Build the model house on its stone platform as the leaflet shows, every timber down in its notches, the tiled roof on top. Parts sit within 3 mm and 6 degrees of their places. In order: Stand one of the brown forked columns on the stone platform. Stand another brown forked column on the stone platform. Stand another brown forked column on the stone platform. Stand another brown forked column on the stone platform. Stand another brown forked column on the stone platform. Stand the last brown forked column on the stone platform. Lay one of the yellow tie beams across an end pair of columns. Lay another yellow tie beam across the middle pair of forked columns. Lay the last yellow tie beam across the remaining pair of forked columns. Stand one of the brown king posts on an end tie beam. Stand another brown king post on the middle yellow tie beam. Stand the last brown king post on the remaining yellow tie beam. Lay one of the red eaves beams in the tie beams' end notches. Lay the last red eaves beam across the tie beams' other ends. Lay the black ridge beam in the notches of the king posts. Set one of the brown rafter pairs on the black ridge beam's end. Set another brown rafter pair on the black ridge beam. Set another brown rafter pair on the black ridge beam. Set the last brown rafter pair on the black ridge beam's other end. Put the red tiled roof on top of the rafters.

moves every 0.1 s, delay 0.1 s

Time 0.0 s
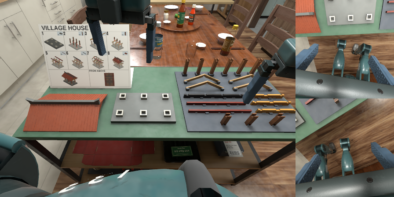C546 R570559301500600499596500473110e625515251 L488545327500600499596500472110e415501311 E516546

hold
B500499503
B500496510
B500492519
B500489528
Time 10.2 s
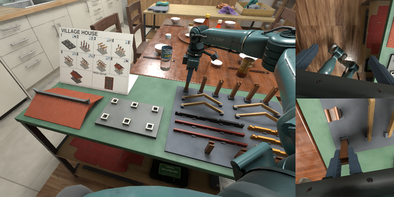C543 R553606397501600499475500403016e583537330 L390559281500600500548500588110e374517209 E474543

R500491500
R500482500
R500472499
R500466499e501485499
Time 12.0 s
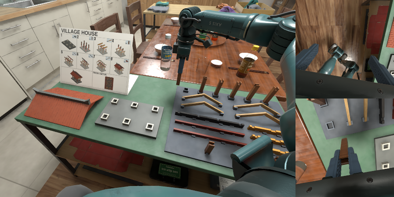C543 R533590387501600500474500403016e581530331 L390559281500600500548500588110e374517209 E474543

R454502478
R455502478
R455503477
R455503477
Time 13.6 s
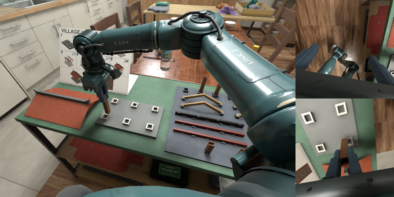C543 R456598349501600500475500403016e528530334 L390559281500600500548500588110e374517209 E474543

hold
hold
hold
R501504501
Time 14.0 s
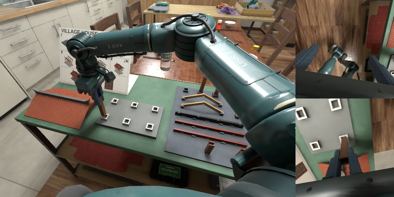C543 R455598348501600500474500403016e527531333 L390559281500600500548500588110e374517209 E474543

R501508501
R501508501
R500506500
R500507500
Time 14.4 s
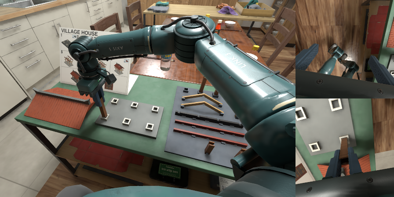C543 R455601349501600500475500403016e527532334 L390559281500600500548500588110e374517209 E474543

R500508500
R500507500
R500505500
hold
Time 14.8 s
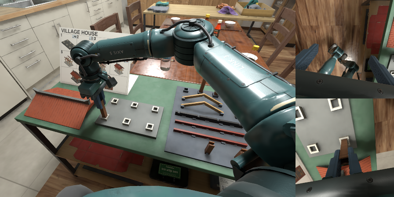C543 R455604349501600500475500403016e527534334 L390559281500600500548500588110e374517209 E474543

R500501500
hold
hold
R500501500500500500514
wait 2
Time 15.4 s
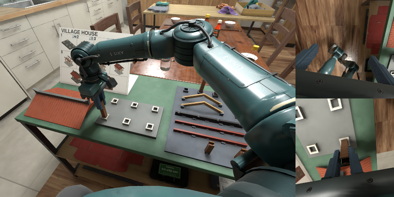C543 R455605349501600500475500403027e527534334 L390559281500600500548500588110e374517209 E474543

hold
hold
hold
R500491500
R500481500500500500505
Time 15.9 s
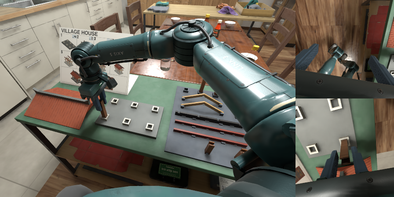C543 R455603348501600500475500403030e527533334 L390559281500600500548500588110e374517208 E474543

R501472500
R503470501
R511478504
R520487507
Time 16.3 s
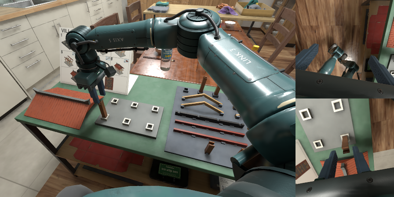C543 R457592349501600500475500403035e530527334 L390559281500600500548500588110e374517209 E474543

R531495512e529492505
R539500515
R545502517
R548502518
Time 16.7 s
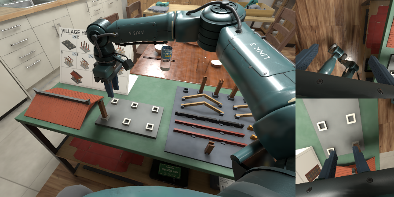C543 R474591356501600500474500403035e545526336 L390560281500600500548500588110e374517209 E474543

R549502518
R548502518
R548502518
R548502518
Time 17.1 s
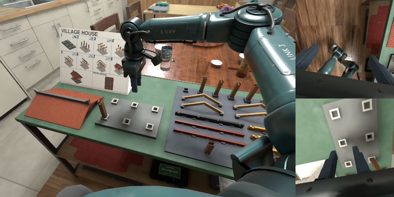C543 R495592364501600500474500403035e564527335 L390560281500600500548500588110e374517208 E474543

R548502518e535500491
R548502518
R548502518
R549502518
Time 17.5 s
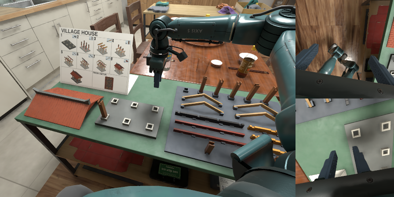C543 R517593372501600499475500403035e579528331 L390559281500600500548500588110e374517209 E474543

R548502519
R548502519
R548502518
R548502518
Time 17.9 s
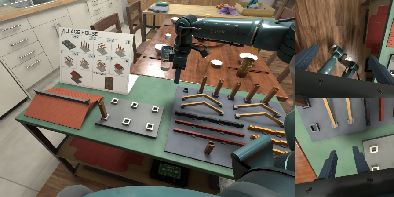C543 R539594380501600499474499403035e590531326 L390559281500600500548500588110e374517209 E474543

R548502518
R547502518e511501493
R545502517e509500493
R542501516e506502496
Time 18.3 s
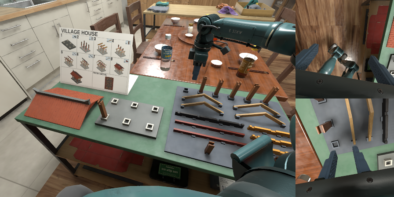C543 R560594388501600499475499403035e595532323 L390559281500600500548500588110e374517209 E474543

R533502513e503502497
R523501509
R512500504
R503500501
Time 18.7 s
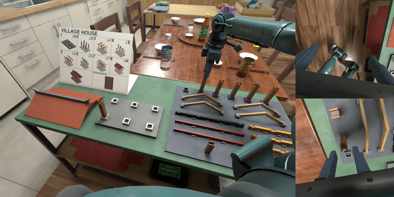C543 R571594392501600499475499403035e596533322 L390559281500600500548500588110e374516209 E474543

hold
hold
R500509500
R500517500
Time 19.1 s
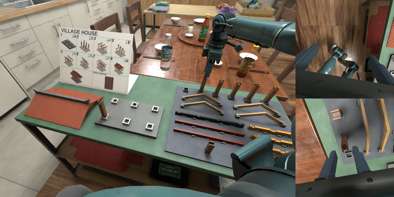C543 R571596392502600499475499403035e596533323 L390559281500600500548500588110e374516209 E474543

R500521500500501500500
R500521500
R500517500
R500511500
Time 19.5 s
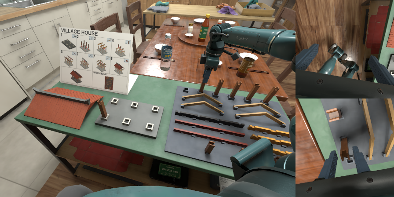C543 R571605392502600499474499404035e595536323 L390559281500600500548500588110e374516209 E474543

R500505500
hold
hold
R500500500500500500466
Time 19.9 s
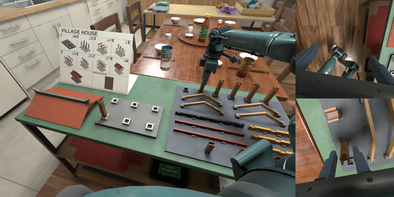C543 R571606392502600499474499404035e595536323 L390559281500600500548500588110e374516209 E474543

hold
hold
hold
hold
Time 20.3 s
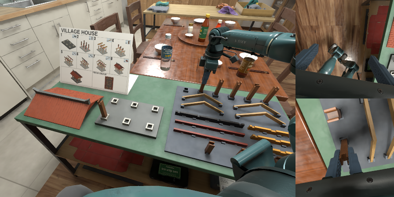C543 R571606392502600499474499404015e595536323 L390559281500600500548500588110e374516209 E474543

hold
R500498500
R500491500
R500482500
R500472500
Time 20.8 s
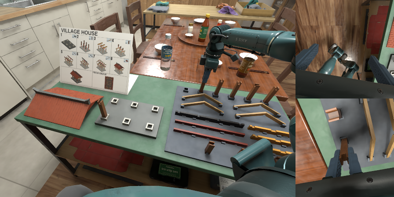C543 R571602392502600499474499404015e596535323 L390559281500600500548500588110e374516209 E474543

R500466500
R500470500
R500479500
R500489500
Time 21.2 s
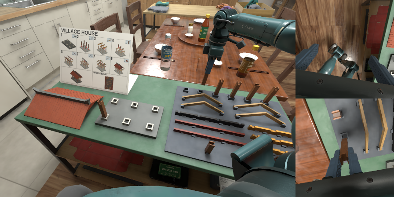C543 R571590392501600499474499404015e596532322 L390559281500600500548500588110e374516209 E474543

R500496500
hold
hold
R490501498500497500500
R479501496500494500500
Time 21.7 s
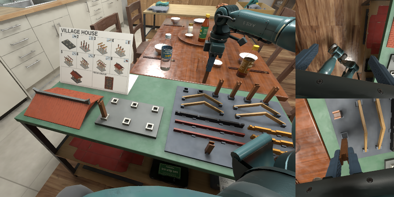C543 R570589392501600499474499403015e596532322 L390559281500600500548500588110e374516209 E474543

R470501495500489500500
R463502494500485501500e491495505
R460502493500483501500
R459502493500482500500
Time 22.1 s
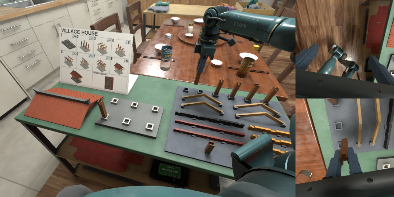C543 R556590390501600499493499400015e592530325 L390559281500600500548500588110e374517209 E474543

R460503492500482500500
R460502493500482501500
R459501493500482501500
R459502492500482500500
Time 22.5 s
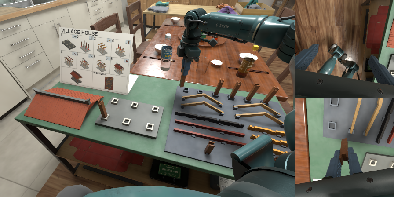C543 R538591387501600499521499402015e584530329 L390559281500600500548500588110e374517209 E474543

R460502493500482500500
R460502493500483500500
R460502493500483500500e474497509
R459502493500482501500e473496508
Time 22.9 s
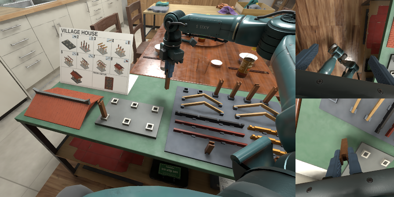C543 R520592383501600499547499412015e573530334 L390559281500600500548500588110e374516209 E474543

R459502493500482501500
R460503493500482500500
R460502493500482500500
R460502493500483500500
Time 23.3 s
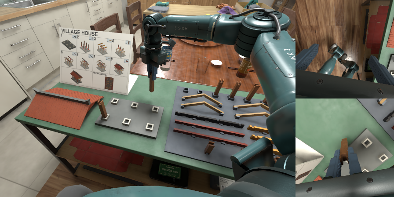C543 R501593380501600499570499428015e560530336 L390559281500600500548500588110e374517209 E474543

R460502493501483501500
R459502493501482501500
R459502493500482500500
R460503493500482500500
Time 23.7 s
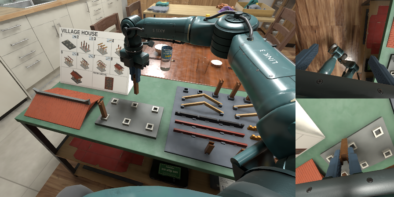C543 R483594377501600500587499450015e544532337 L390559281500600500548500588110e374517209 E474543

R460507493500482500500
R462510493501484501500
R468509494501490501500
R477507496
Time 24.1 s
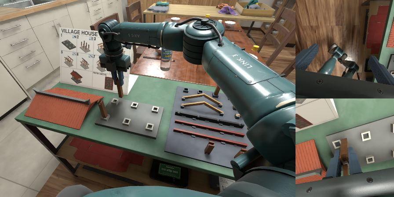C543 R466597373500600500596500473015e528535334 L390559281500600500548500588110e374517209 E474543

R487504498
R496501500500500500500
hold
hold
